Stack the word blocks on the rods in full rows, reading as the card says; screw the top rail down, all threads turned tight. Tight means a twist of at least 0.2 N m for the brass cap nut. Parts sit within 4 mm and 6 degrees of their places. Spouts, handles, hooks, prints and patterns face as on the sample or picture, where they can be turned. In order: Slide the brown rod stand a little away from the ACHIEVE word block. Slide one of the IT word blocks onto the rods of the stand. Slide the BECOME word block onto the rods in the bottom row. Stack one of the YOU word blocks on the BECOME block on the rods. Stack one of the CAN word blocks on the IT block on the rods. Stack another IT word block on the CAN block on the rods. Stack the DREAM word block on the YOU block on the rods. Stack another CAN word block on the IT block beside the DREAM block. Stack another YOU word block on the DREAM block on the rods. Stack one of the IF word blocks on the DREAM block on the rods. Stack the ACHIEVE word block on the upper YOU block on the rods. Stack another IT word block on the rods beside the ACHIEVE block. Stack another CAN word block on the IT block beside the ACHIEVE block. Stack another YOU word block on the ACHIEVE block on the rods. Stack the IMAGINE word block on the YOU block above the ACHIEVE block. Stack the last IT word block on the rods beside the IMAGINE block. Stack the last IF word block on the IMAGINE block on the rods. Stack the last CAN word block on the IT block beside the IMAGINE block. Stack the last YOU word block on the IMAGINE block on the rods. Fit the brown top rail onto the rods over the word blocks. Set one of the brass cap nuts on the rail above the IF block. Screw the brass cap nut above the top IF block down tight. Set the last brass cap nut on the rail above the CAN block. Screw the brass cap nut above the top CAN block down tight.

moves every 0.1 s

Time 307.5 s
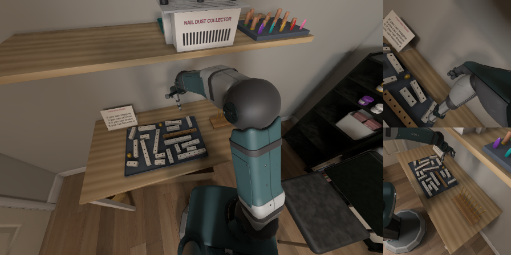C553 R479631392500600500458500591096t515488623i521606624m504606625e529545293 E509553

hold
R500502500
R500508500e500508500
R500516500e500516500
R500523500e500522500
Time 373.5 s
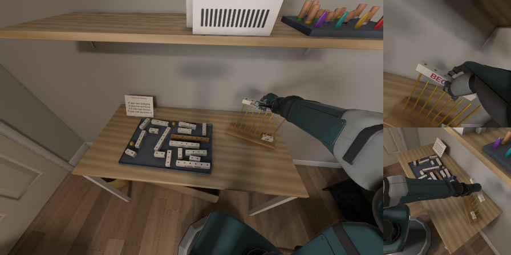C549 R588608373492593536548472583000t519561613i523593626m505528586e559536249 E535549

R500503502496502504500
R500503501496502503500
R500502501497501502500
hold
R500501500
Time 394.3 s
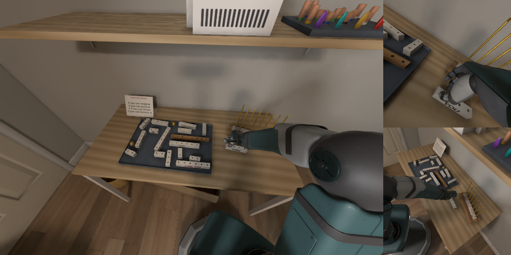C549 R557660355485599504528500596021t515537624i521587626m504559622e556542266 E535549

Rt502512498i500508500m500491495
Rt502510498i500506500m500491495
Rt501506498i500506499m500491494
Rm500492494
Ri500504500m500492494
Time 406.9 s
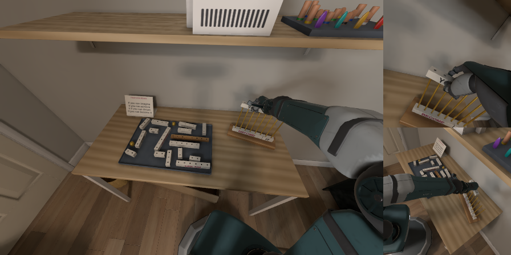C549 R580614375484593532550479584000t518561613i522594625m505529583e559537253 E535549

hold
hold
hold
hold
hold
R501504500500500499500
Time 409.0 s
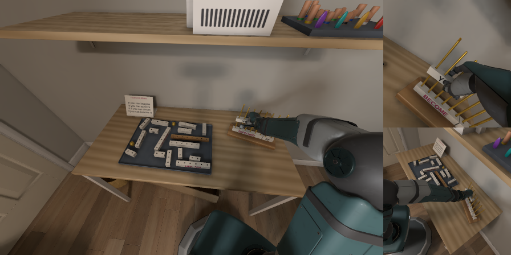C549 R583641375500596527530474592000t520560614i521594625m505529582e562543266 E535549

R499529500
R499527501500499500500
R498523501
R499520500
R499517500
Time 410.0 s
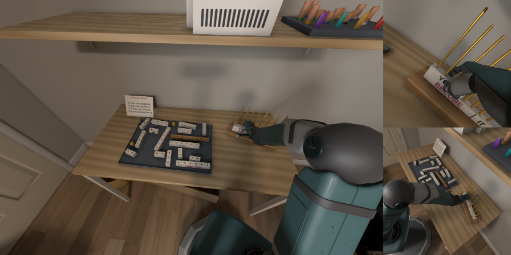C549 R582657375500596527530474592000t520560614i521594625m505528582e564549276 E535549

hold
hold
Rt496490506i500497501m500501497
Rt496487507i501508498
Rt495487507
Rt495486505i501508498m500501497
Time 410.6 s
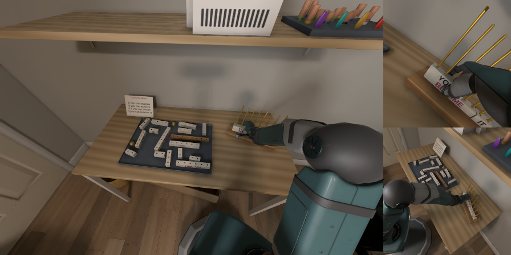C549 R582658375500596527530474592002t517549620i521601624m505530578e564549276 E535549

Rt499496501i501508498
R500500500500500500500t501500500i501508498
Rt502505498i500507498m500501498
Rt501504499i500505498
Ri500504499m501501498
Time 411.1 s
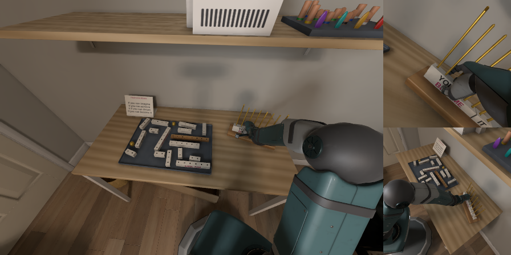C549 R582658375500596527530474592007t519549620i522610621m505531576e564549276 E535549

Rt501502500m501501497
Ri500502499
Rt501502499i500503499m500501497
R500499500t500500499m500501498
R500494500t500499500m500501498
R500487500i501503498m500501498
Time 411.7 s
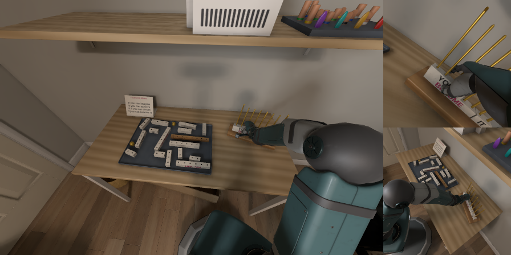C549 R582657375500596527530474592008t520551619i522616620m506533572e564549275 E535549

R500478500t500499500i501504498m500501498
R500471500t499499500i500503499m500501498
R500464500t499498500m500501498
R500459500i500501500m500501498
R500456500m500501498
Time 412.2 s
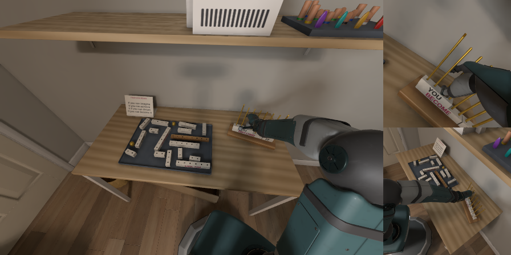C549 R582643375500596527530474592013t519549620i522619618m506534569e562543266 E535549

R500455500m500502498
R500455500
R500457500t500499500m500502499
R500465500m500502498
R500475500
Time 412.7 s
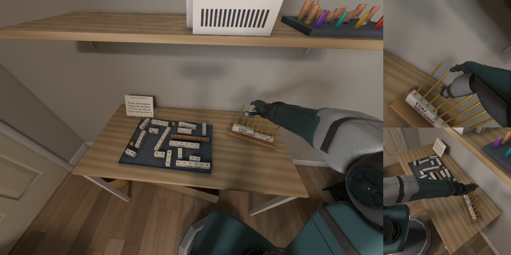C549 R582619375500596527530474592017t519547620i523620617m506537566e559538256 E535549

R500487500m500502498
R500495500t500501500
Rm500502499
hold
R500499500t498485503i501477508m500498515
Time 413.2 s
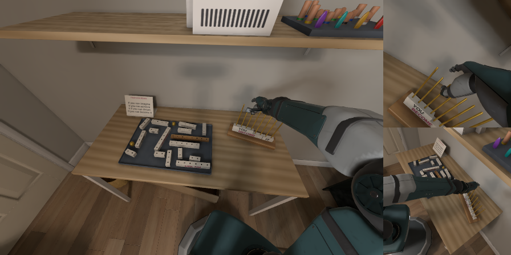C549 R582616375500596527530474592017t519548620i523620617m505540564e559538254 E535549

R500490500t496474504i501469508m500515551
R499480500i501473506m501533558
R497473500500499500500t498481502i500484501
R493472501500498499500t499488501i500487500
R483478503499494497500i500488500
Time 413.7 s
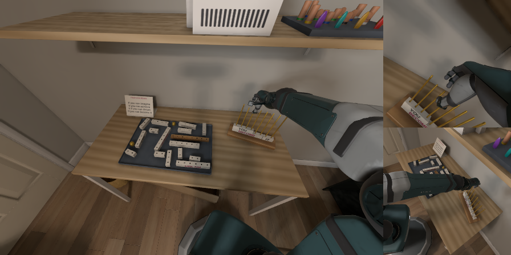C549 R581606375500596527528474592044t515519625i524585625m506570625e558537251 E535549

R471488505498491496500t500500499i500488500
R458498507498487494500t500497500i500499500m500499500
R450504508499485493500t501504499i500498499m500497499
R449508507499484493500t500505500i500496500m500500501
R450511506499485494500t500505500i500495500m500501500
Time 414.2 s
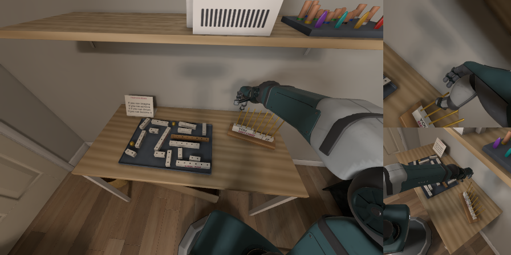C549 R561604378505597525503475597039t515519624i524575625m506570625e555537252 E535549

R449514506499485494500i500496500
R446517505500484494500t500504500i500499500m500498499
R445519504500484493500t500499500m500500501
R445519503500484493500t500504499i500498500m500498500
R445519502500484493500t500499500i500499500m500501500
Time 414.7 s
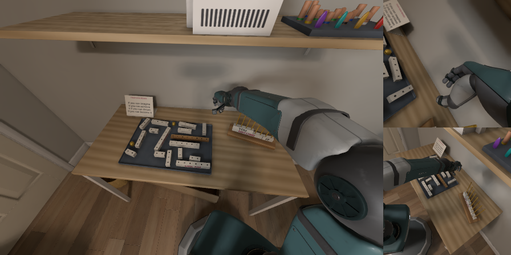C549 R534613381510596526473477594034t515523624i524572625m506571625e549539259 E535549

R445518502500484494500
R445518501501485494500
R445518500501485494500
R445518499501484494500
R445518498502484493500
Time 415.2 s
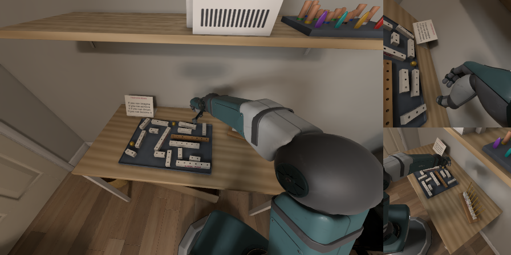C549 R507623382514594530446482582034t515522624i524571625m506571625e541543266 E535549

R445518497502485494500
R445518496502485494500
R445518496502485494500
R446518495502485494500
R446518494502486494500
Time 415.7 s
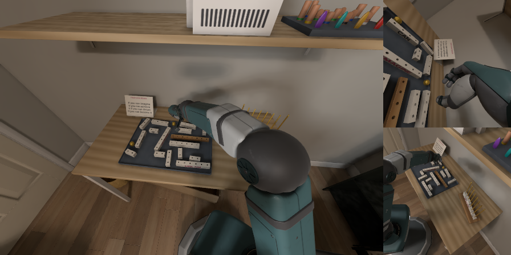C549 R479632381516591537424487564034t515522624i524571625m506571625e531550273 E535549

R446518493503486495500
R446518492503486495500
R446518491503486494500
R446518490503486494500
R447518490504486495500
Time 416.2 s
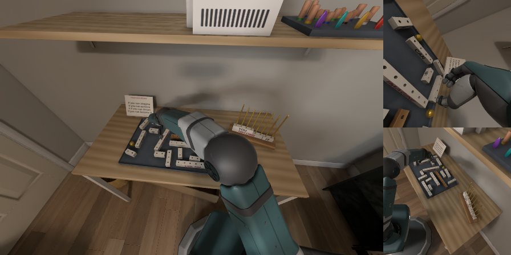C549 R455640379515588545410494544034t515522624i524571625m506571625e518560279 E535549

R448517489504486495500
R448517488504487495500
R451517489503488496500
R457516490503489496500
R468516491503492497500
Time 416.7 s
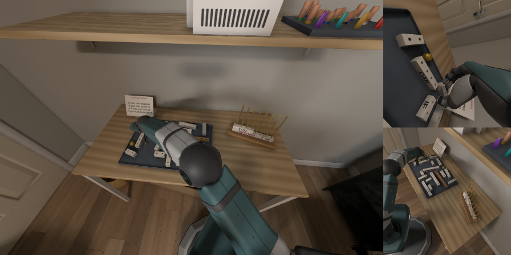C549 R429649374512584553402500522034t515522624i524571625m506571625e505573282 E535549

R478516493502494498500
R489513496
R495510498
R499505499
hold
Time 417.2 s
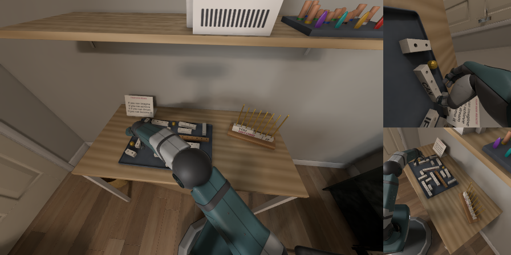C549 R421656372511582556401503515034t515522624i524571625m506571625e501578282 E535549

R500500499
hold
R500500500
R500504501
R500510500
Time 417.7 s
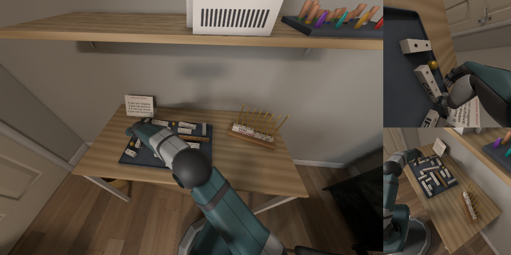C549 R420657372511582556401503515034t515522624i524571625m506571625e501579282 E535549

R500513500
R500513500500500501500
R501512500
R501512500
R500509500500500500500
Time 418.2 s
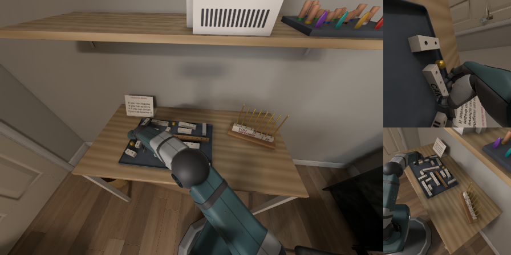C549 R421664372510582556401502515034t515522624i524571625m506571625e500581283 E535549

R500505500
R500502499
hold
hold
R500500500
Rt500504500i500496500m500496500
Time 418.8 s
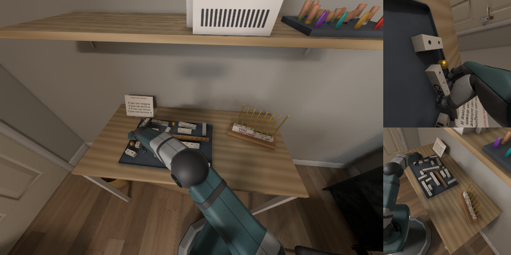C549 R420665372510582556401502515034t515522624i524571625m506571625e500582284 E535549

hold
Rt500504500i500496500m500496500
Rt500504500i500496500m500496500
Rt500504500i500496500m500496500
Rt500504500i500496500m500496500
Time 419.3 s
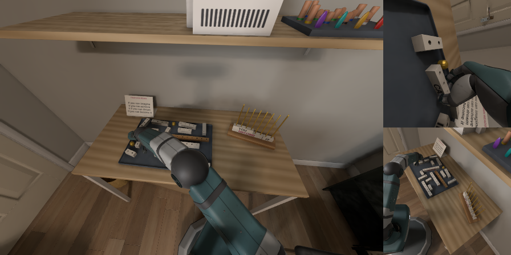C549 R420665372510582556401502515022t515528624i524565625m506565625e500582284 E535549

Rt500499500i500496500m500500501
Rt500503499i500499499m500499499
Rt500507498i499498499m500497498
Rt501512497i499497499m500495498
Rm500496499
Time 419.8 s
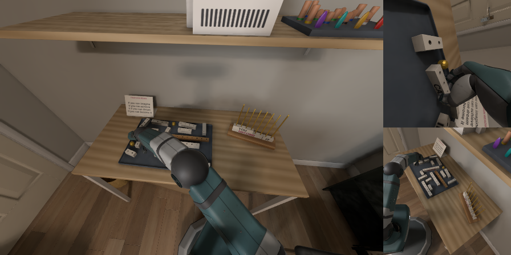C549 R421665372510582556401502515021t515529624i523564625m507564625e500582284 E535549

Ri500496499
Rt500506499i500497499m499497499
hold
hold
R500491500m500497499
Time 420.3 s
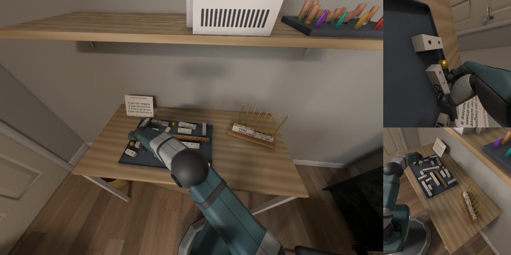C549 R421665372510582556401502515021t515529624i524564625m506564625e500582284 E535549

R502482499
R508476496499502501500
R515479491497504501500
R521491487495506502500
R524505486494507502500
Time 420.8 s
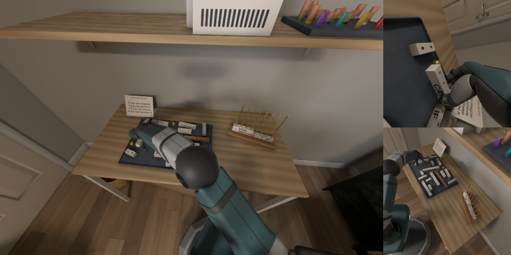C549 R427657368511585551402500521021t515529624i524564625m506564625e504573281 E535549

R519515490496505502500
R512519494498503501500
R505518498
R502512500
R500506500
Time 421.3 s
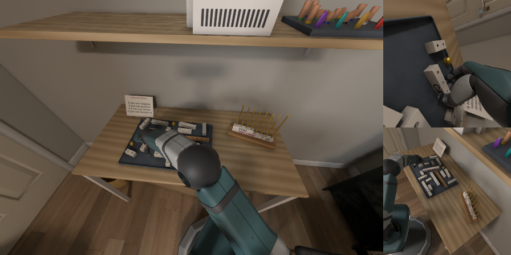C549 R432665366512587548403500525021t515529624i524564625m506564625e505572281 E535549

hold
hold
R500500501495504501500t501505498
R500499502490509502500t500502500i500499500m500499500
R500499503487514504500t500499500i500501500m500501500
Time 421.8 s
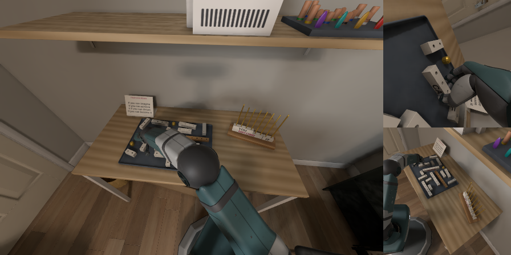C549 R431665366514591539406500533022t515528624i524564625m506565625e505573281 E535549

R500498503485517506500t500499500i500502500m500502500
R500498503485520508500
R500498503485521509500i500501500
R501499502486521509500
R502499502488521509500
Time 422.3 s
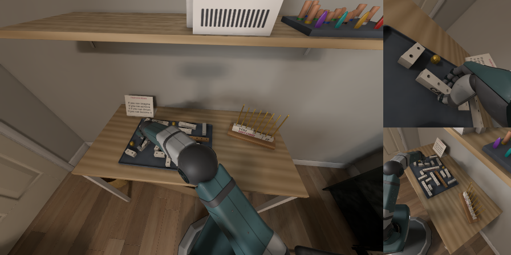C549 R431665366508599509424500564025t514527624i524566625m506567625e504576284 E535549

R502499502490519509500m500499500
R502499502492516508500
R502500502494514507500
R502500501495511506500
R501500500497506503500
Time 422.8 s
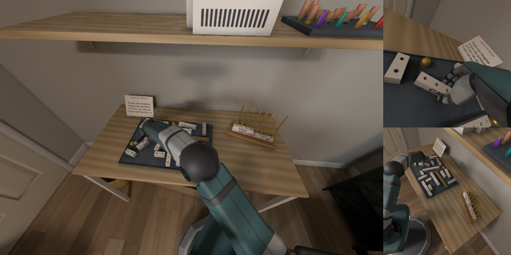C549 R432665366495600496442501582025t514527624i524566625m506567625e505576285 E535549

R500500500t501501500
Rm500499499
R500499500500500500500
Rt500496500i500504500m500504499
Rt500495500i500505500m500505500
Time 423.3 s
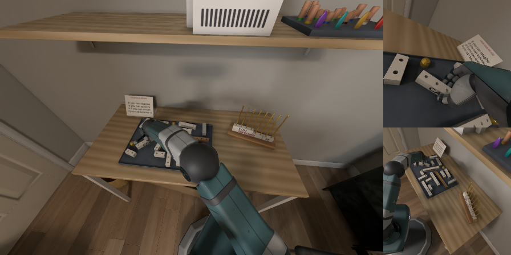C549 R432665366495600495443501582028t515525624i524568625m506568624e505577285 E535549

Rt500495500
Rt500498500
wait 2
R500493500
R500486500
R500484500
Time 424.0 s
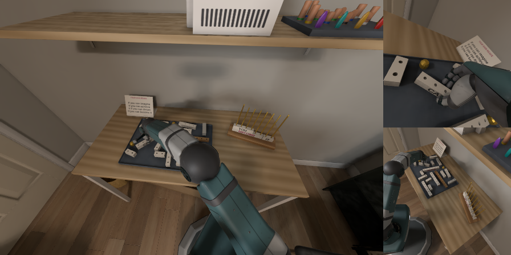C549 R432662366495600495443501582034t515522624i524571625m506571625e506575284 E535549

R500488500
R500493500
hold
hold
hold
Rt498503501i499506501m498497501
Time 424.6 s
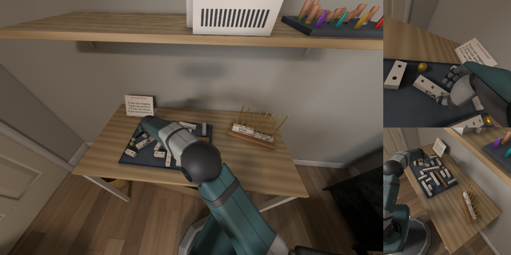C549 R432659366495600495443501582034t515522624i524571625m506571625e506574284 E535549

Rt498506500m498494498
Rt499507500i499506501
Rt500508499i498506500m500494498
Rt501508499i498506500m500494498
Rt501508499i498506500m500495498
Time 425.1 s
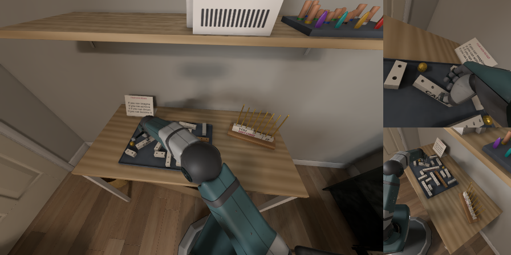C549 R432659366495600495443501582026t514530624i522579626m505564623e506574284 E535549

Rt501507499i499506500m500495498
Rt501507499i500506500m500495497
Rt501507499i500506500m500495498
Rt501507498i500506499m500495497
Rt501507498i500506499m500495497
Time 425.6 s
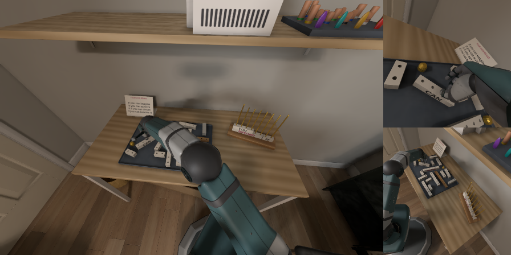C549 R432659366495600495443501582016t515541623i521589626m504556619e506574284 E535549

Rt501507499m500495497
R501498499t501505499i500502500m500495497
R502492498502499501500m500495496
R502486496504498502500m501495496
R505486492508496503500i500501500m501495496
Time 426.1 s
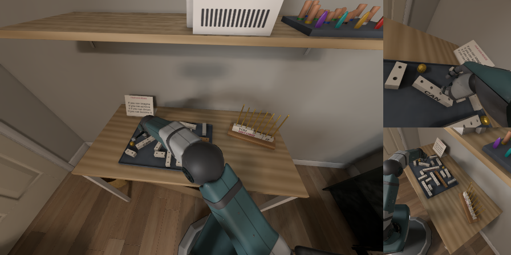C549 R432656366494600498442498581008t517548621i521594625m505548614e507571282 E535549

R507490489511495504500m500496496
R508496487513495505500m499496496
R507502488512495504500i500501500m500496496
R506510490510496503500m501496496
R504515493507497502500m501496496
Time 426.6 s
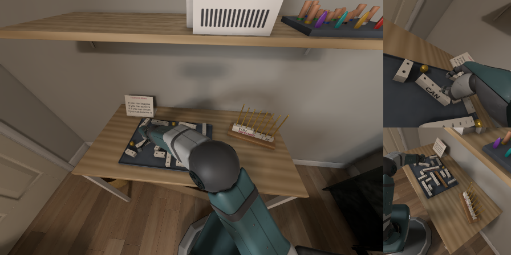C549 R435655361486597518436478573006t518548621i521595625m505544610e512562276 E535549

R503515496504498501500i500501500m501496496
R501511498m501496496
hold
Ri500501500m501496496
hold
hold
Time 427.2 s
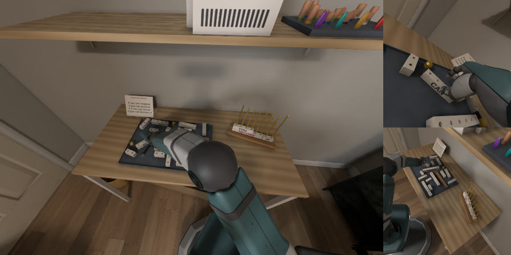C549 R436659360485597521435475571006t518548621i521597625m506541607e511563277 E535549

R499506501500501501500i500501500m501495495
R497513501499501502500
R498517501i500501500
R499516500i500501500m500495495
R500512500500500501500
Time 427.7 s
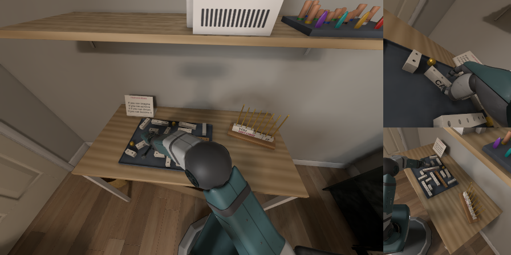C549 R435665360484597520436474572006t518548621i521598625m506540606e509566279 E535549

R500508500m500495495
R500504500m500495495
Rm500495495
Rt498503499m500495495
Rt498505498m500495495
Rt498503498i500497500
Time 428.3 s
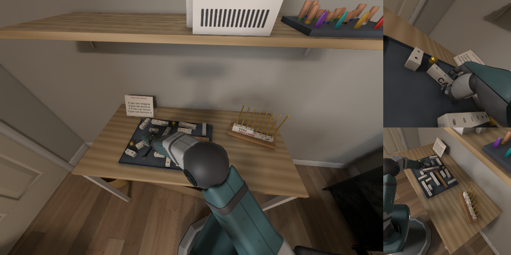C549 R435668360483596520436474573004t518550620i521598625m505538605e508567280 E535549

Rt498501500i501492502m500495495
Rt501513493i501492501
Rt502514492i501492501
Ri500492501m500496495
R500500500500500500500i500492501m500496495
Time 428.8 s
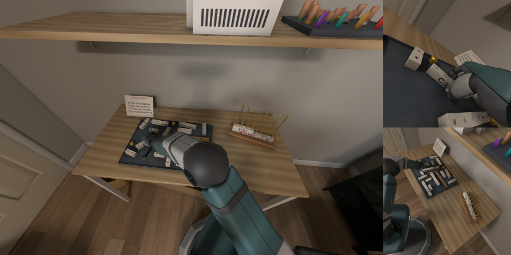C549 R435668360484597520436474573000t520557616i522592627m505535602e508568280 E535549

Rm500496494
hold
Rm500496494
Rt499507496i499492500m500496494
Rm500496494
hold
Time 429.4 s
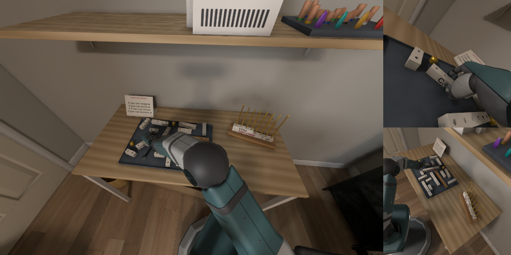C549 R435668360484597520436474573000t519557616i522590626m505532596e508568280 E535549

hold
R502491500
R505482501500501500500
R515476503500502500500
R526476506499504500500
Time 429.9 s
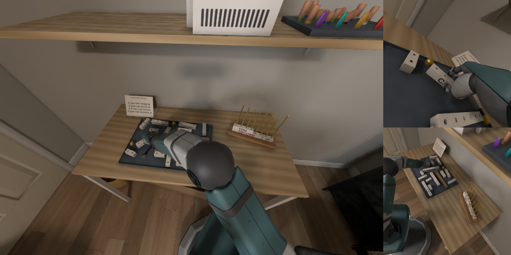C549 R437662361484596521437474573000t519557616i522591626m505531595e511564278 E535549

R537476509499506500500
R544477510499507500500
R548477510500508500500
R550477510500508500500
R550476510500508500500
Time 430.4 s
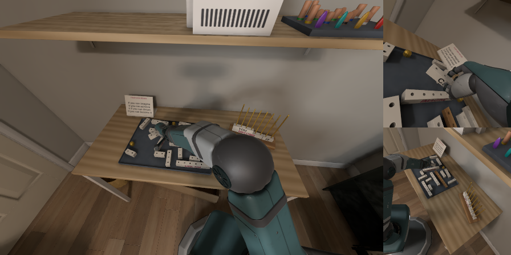C549 R459650365486597522447474581000t519557616i522591626m505531595e523553273 E535549

R550476509499509500500
R550477508499509500500
R550477508499509500500
R550477507500509500500
R549476506500509500500
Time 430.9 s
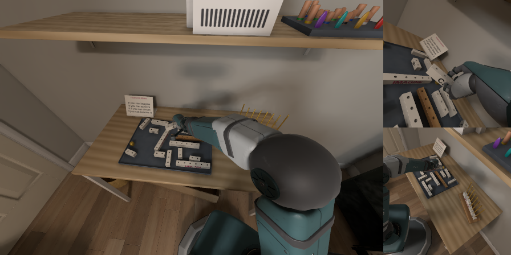C549 R485637369489597523461474588000t519557616i522591626m505531595e536544266 E535549

R550477505499509499500
R550477505499509499500
R550477504500509500500
R550476504500510500500
R551477503500510500500
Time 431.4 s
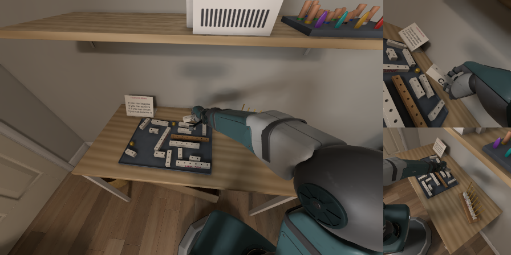C549 R510625371492597524476475594000t519557616i522590626m505531595e545539258 E535549

R551477502500510500500
R550477501500510500500
R550476501499510500500
R551476501499510500500
R551476500500510500500
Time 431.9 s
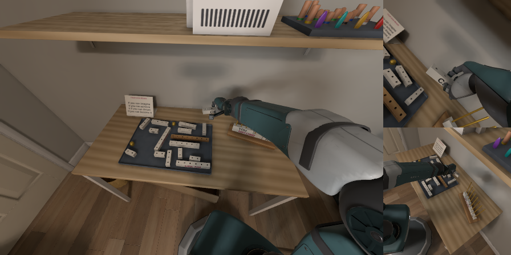C549 R535613371496597524494475597000t519557616i522590626m505531595e551536249 E535549

R550476498500510500500
R549477498500509500500
R546482498500509500500
R544487498500509500500
R547491496500509500500
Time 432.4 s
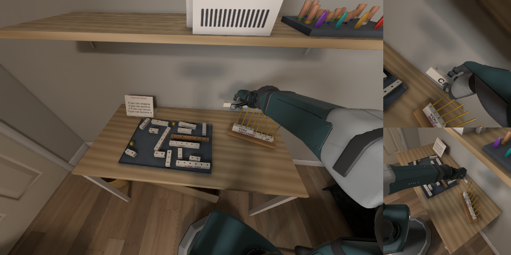C549 R557604370499597525509475596000t519557616i522590626m505531595e554535244 E535549

R552494495500510500500
R555495495500511500500
R555496494500511500500
R555496493500511500500
R554496492500511500500
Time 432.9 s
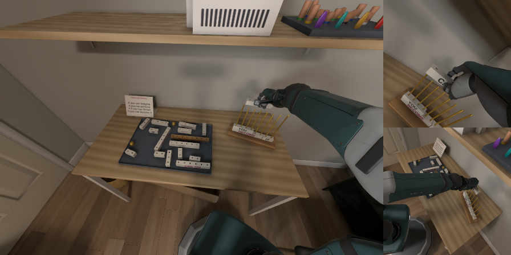C549 R586600367503597524529476593000t519557616i522591626m505531595e557535244 E535549

R552495492500511500500
R549496492500510500500
R541502492500508500500
R531509494500506500500
R519514496
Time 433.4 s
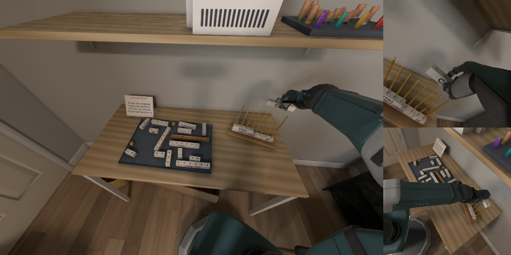C549 R607601364506597524544476587000t519557616i522591626m505531595e561536246 E535549

R510514498
R504510499500501500500
R502505499
hold
hold
